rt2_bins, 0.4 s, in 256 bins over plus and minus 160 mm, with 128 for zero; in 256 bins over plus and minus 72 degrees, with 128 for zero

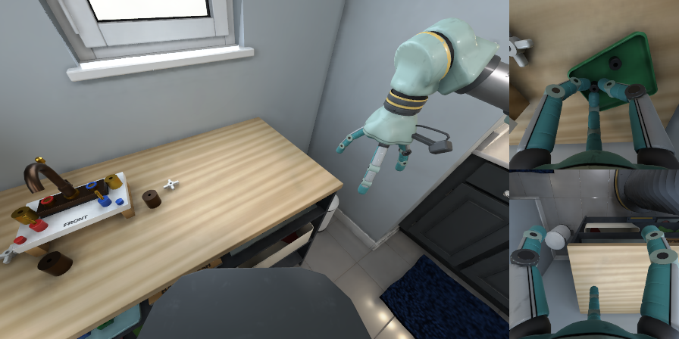R 439 -281 202, 0 0 -100, 0 100 0, 142, tips 0 -82 147, 71 41 147, -71 41 147. L 339 767 20, 5 -3 -100, -75 65 -6, 14, tips 0 15 147, 13 -7 147, -13 -8 147. Base. Camera 107 1 510, 72 -1 -69, -1 -100 0

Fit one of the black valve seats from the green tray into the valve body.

0 128 128 128 128 128 128 0 128 128 128 128 128 128 128 128 128 128 128 138 128 128 127 255 128 121 125 120 133 123 136 133 123 128 128 128
